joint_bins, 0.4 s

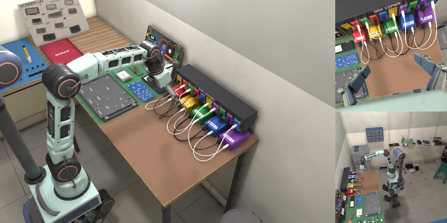R joints 3 9 9 93 -3 62 6, 546 32 229, 28 0 -96, 1 -100 0, 138. Torso joints 234. Base. Camera -32 -771 1082, 42 59 -69, 80 -59 -1

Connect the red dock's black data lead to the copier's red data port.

done
